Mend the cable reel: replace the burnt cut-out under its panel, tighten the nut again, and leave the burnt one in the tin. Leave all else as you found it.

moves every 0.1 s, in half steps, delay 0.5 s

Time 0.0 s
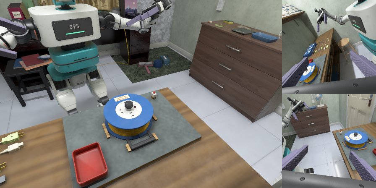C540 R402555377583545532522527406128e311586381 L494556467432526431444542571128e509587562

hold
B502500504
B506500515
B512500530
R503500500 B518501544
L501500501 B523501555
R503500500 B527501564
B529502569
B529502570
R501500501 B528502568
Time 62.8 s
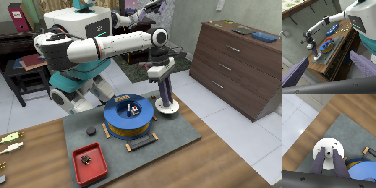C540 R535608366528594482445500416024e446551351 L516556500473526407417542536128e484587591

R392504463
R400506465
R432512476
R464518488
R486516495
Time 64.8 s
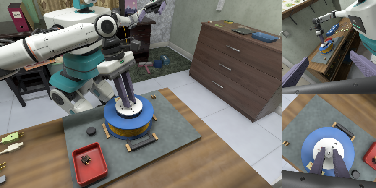C540 R496599352528594482446500416024e409553337 L516556500473526407417542536128e484587591

R500510500
hold
hold
R500502500500502500518
hold
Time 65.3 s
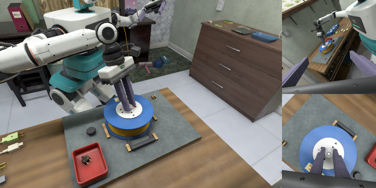C540 R496604352528594482446500416024e409554337 L516556500473526407417542536128e484587591

hold
hold
R500490500
R500472500
R490458496499486504500
R470452488496464513500
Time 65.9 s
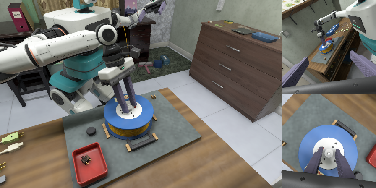C540 R496605352528594482445500416042e408555336 L516556500473526407417542536128e484587591

R451462478493444521503
R436490472492424526500e462500499
R429508468494412527506
R426514468496408527500
R426516468498408526507
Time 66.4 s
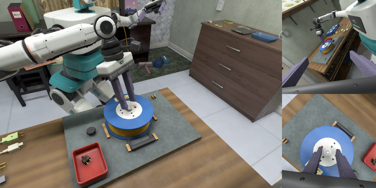C540 R494598351526595483452498412042e408553337 L516556500473526407417542536128e484587591

R427518466501408523500
R431536470503414520500
R443564476503428517500
R461572482503450511500
R483558492502476504500
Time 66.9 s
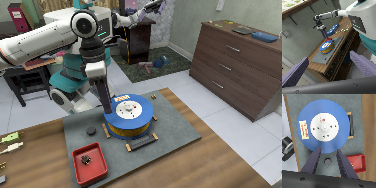C540 R475597343513599493529490405049e398555336 L516556500473526407417542536128e484587591

R497534497
R500514500
hold
R500500500
hold
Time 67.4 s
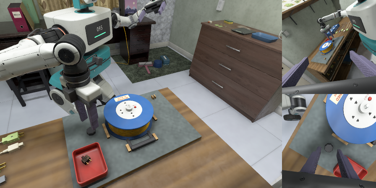C540 R461611336501600501581500442049e388562337 L516556500473526407417542536128e484587591

R501508501
R501526501500500503500
R500536500
R501534499
R500522500
R500510500
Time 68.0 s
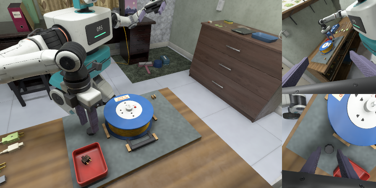C540 R460614336501600500582499442049e387563337 L516556500473526407417542536128e484587591

R500502500
hold
R500500500500500500460
R500500500500500500460
R500500500500500500460
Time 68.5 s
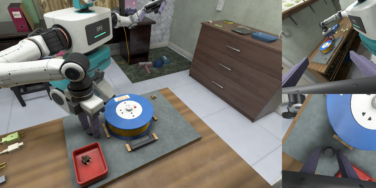C540 R461621336499600500582501442049e387565337 L516556500473526407417542536128e484587591

hold
R500500500500500500468
hold
hold
hold
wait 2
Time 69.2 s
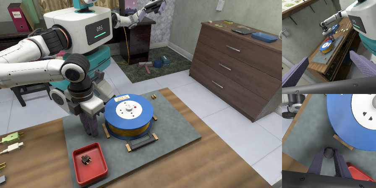C540 R461622336499600500582501442029e387565337 L516556500473526407417542536128e484587591

R500480500
R500458500
R500432500
R501414501500496500500e518478498
R513412507500476500500e530466498
R527422512500450500500
R540448519499428501500
R549476524499412501500
R553494526500404500500
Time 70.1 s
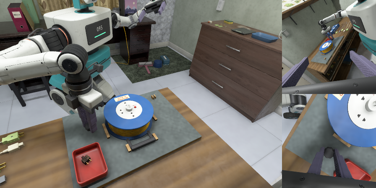C540 R461613336500600500582500442029e388563337 L516556500473526407417542536128e484587591

R551500524500404500500
R551502524500404500500
R553502526500404500500e550484506
R554502524501404499500
R551500524501404499500
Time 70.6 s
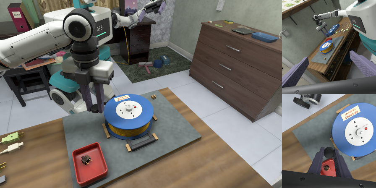C540 R469596340499600500600501492029e399555336 L516556500473526407417542536128e484587591

R550502523500404500500
R547502523499410499500
R534512516499436499500
R520520508500462500500
R510516504501482499500
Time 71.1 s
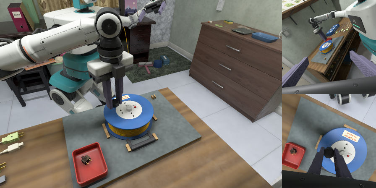C540 R484596347499600500566500575029e414552337 L516556500473526407417542536128e484587591

hold
hold
hold
R497504500
R497508500
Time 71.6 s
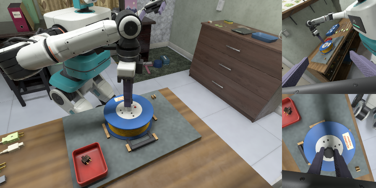C540 R494599353499600500503500600029e424553340 L516556500473526407417542536128e484587591

R497512500
R497512500
R500506500
hold
hold
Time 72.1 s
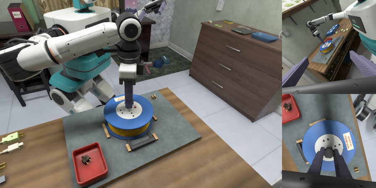C540 R495600353500600500501500600029e424553339 L516556500473526407417542536128e484587591

R500502500500550500500e499492501
R500502500500600500500
R500502500500614500500
R500502500500616500500
R500502500500616500500e499490501
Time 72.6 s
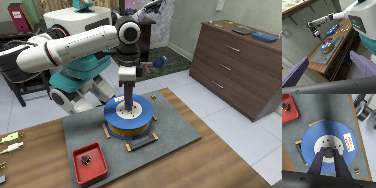C540 R494601353500600500501500600029e423554339 L516556500473526407417542536128e484587591

R500502500500616500500
R500502500500616500500
R500502500500616500500
R500502500500616500500
R500502500500616500500e496490502
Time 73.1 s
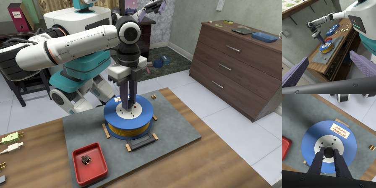C540 R494602353500600500574500568029e423553339 L516556500473526407417542536128e484587591

R500502500499616499500
R500502500499616499500
R500502500500616500500
R501502499499616499500
R500502500499616499500e496490502
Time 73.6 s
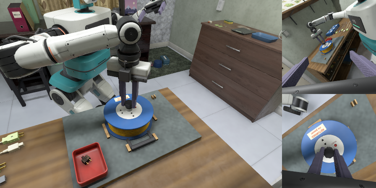C540 R494602353499600500593501464029e423551340 L516556500473526407417542536128e484587591

R500502500499616499500
R500502500499616499500
R500502500500616500500
R500502500500616500500e497488503
R500502500499616501500
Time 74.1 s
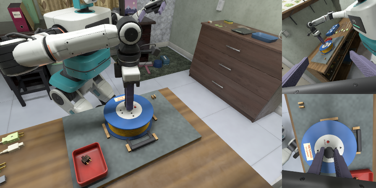C540 R494602353500600500509500400029e422550340 L516556500473526407417542536128e484587591

R500502500499616501500
R500502500499616501500
R500502500500616500500
R500502500500616500500e497488503
R500502500499616501500
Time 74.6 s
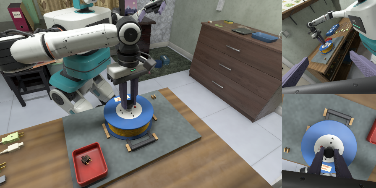C540 R494602353500600501414500449029e421547340 L516556500473526407417542536128e484587591

R500502500499608501500
R500502500500568500500
hold
hold
hold
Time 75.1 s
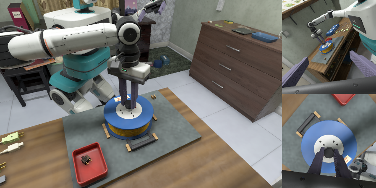C540 R494602353500600500416500554029e421545341 L516556500473526407417542536128e484587591

R500502500499500501513
hold
hold
R500502500500498500500
hold
hold
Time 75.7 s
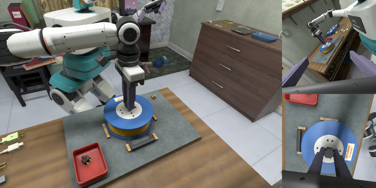C540 R494602353500600500455500589029e421544341 L516556500473526407417542536128e484587591

R500498500500474500500
R501498499500428500500
R501498499500398500500
R500500500499390501500e503502500
R500500500500390500500
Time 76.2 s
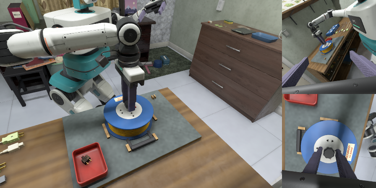C540 R494602353500600500455500589042e421544341 L516556500473526407417542536128e484587591

R500498500500388500500
R500500500500388500500
R500500500500390500500
R500498500500390500500e500500500
R500500500500388500500
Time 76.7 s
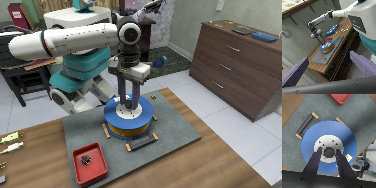C540 R494602353499600500409499541042e421545341 L516556500473526407417542536128e484587591

R500500500500388500500
R500502500500390500500
R500500500500390500500
R500500500500388500500
R500500500500388500500e503500500
